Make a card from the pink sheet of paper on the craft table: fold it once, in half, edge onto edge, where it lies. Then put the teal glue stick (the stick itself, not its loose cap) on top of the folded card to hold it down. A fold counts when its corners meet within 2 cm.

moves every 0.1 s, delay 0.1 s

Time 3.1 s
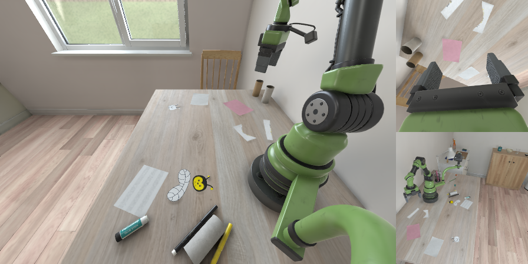C541 R561537386500600500433500426094

hold
R500502501500505500500
R499505504500512501500
R498510508500519502500
R497515511500522502500
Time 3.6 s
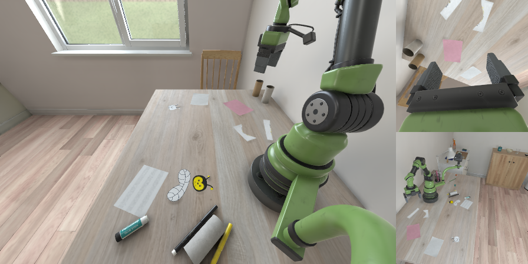C541 R560538388499600500424499435094

R497519514500524502500
R496521515500524502500
R496522517501524502500
R496523517501524502500
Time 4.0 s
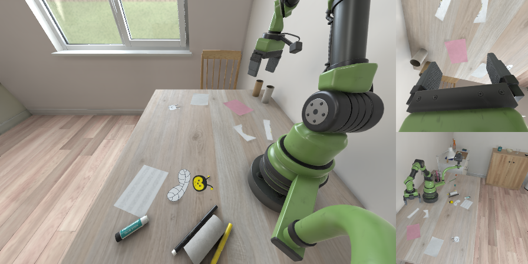C541 R559544392497600500411497455094

R496523517501524501500
R496523517500524502500
R496523517500524502500
R496523517500524502500
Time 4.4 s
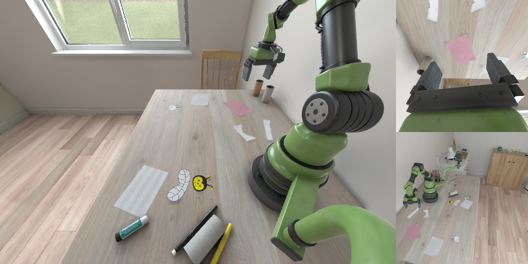C541 R558553398495600502401496484094

R496523517501524502500
R496523517501524502500
R496523517501524502500
R496523517500524502500
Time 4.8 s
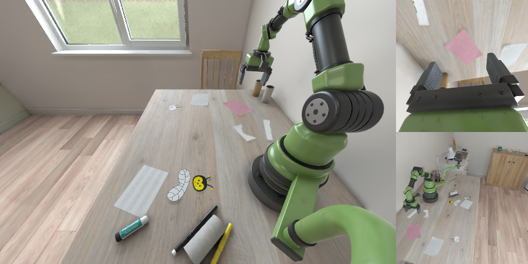C541 R557559403494600504400494507094

R496523517500524502500
R497523517500524501500
R497523517501524501500
R497523517501524502500
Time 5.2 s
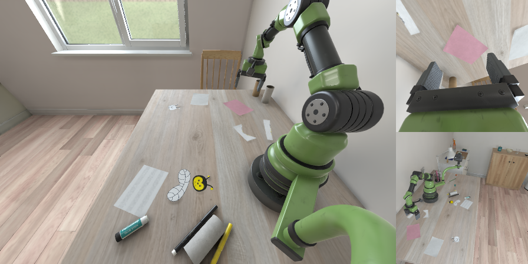C541 R555568409494600505407492537094

R496524517501524502500
R496524516501524502500
R496524516500524502500
R497524515500524502500
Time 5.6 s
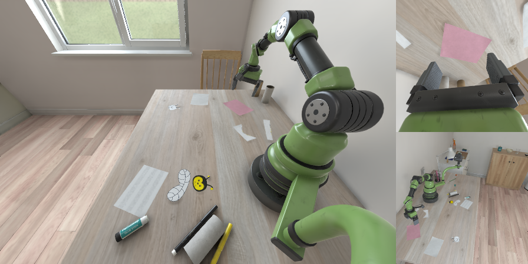C541 R554575414493600507419490558094

R497525513500524502500
R498525511501524502500
R498523509501524502500
R499520507501524502500
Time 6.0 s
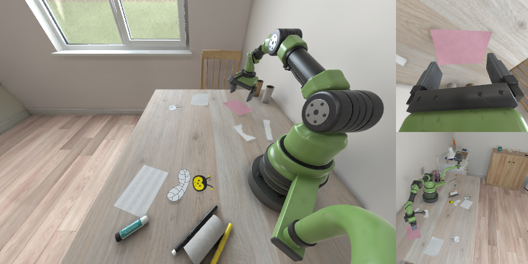C541 R554583418493599509438489578094

R499515505500520501500
R500510503
hold
hold
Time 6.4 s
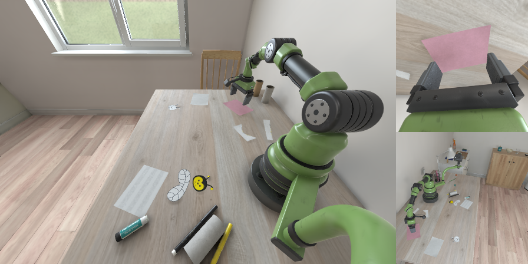C541 R553587419494599510452488587094

R500501500
hold
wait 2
R502510501
R503520501
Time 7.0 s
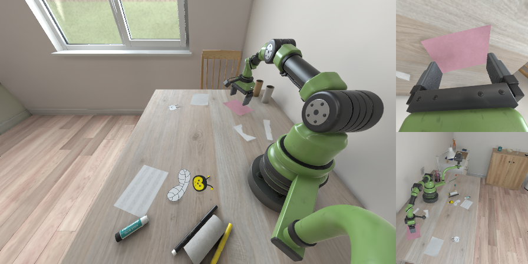C541 R553588419494599510452488587094

R503527501500499500500
R502526501
R501521501
R501516500
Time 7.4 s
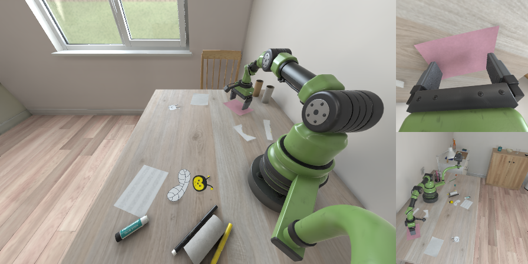C541 R554596420494599510452488587094

R500511496497500498500
R501507491494500497500
R500507487492500496500
R501507486492500495500
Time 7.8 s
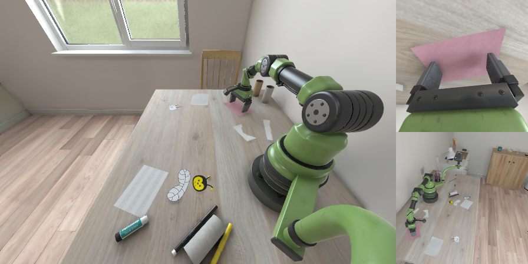C541 R555598418497600505451494587094

hold
R500504494497501498500
hold
hold
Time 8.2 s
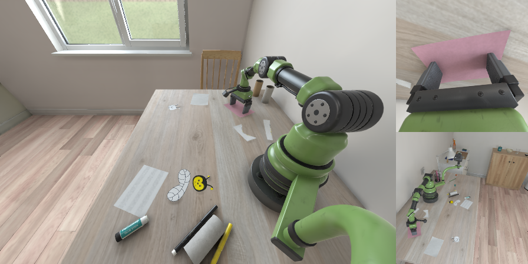C541 R555599415500600500452500588094

R500502500500500500500
hold
hold
hold
R500502500500500500490
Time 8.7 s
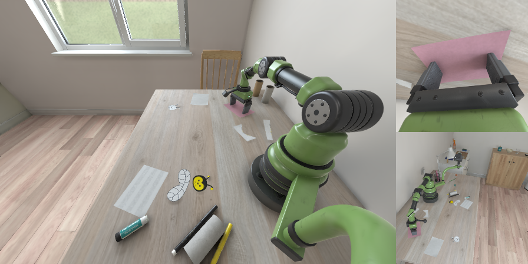C541 R555599415500600500452500588094

R500502500500500500490
R500502499500500500496
hold
hold
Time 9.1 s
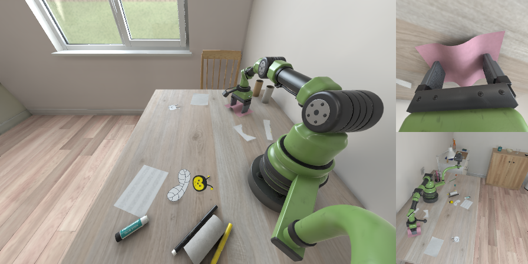C541 R555599415500600500452500588080

R500502500
hold
R500502500500500500490
R500502500500500500490
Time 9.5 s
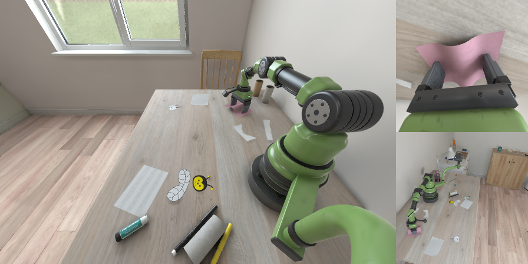C541 R555599415500600500452500588070

R500502499500500500497
hold
hold
hold
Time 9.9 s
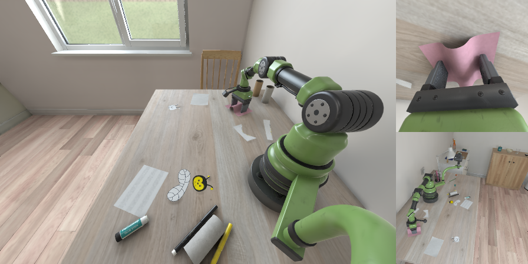C541 R555599415500600500452500588067

R500499500500500500490
R500495500
R500491500500500500490
R500490500500500500490
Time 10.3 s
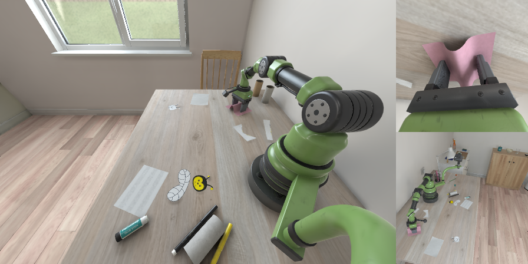C541 R554598415500600500452500588047

R500490500500500500490
R500491500500500500490
R500491500500500500490
R500492500500500500490
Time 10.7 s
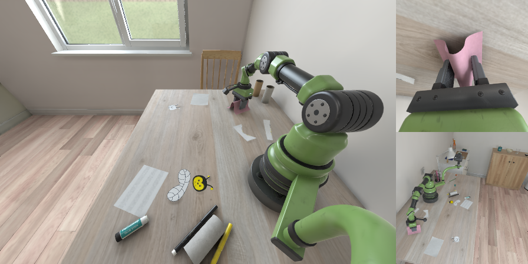C541 R554595415500600500452500588027

R500492500500500500490
R500493500500500500490
R499494501504500502491
R498496503510499506491
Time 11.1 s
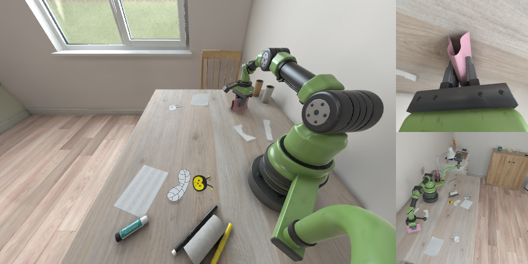C541 R554593415500600501452499587007

R497497505516500509495
R496499507520500512500
R496500507521500512500
R496500507521500512500
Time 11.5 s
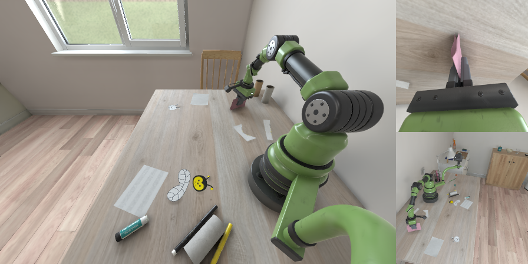C541 R553592417487597520452477585002

R497500507520501510500
R499501506517501509500
R499502505515501508500
R500502504513501507500
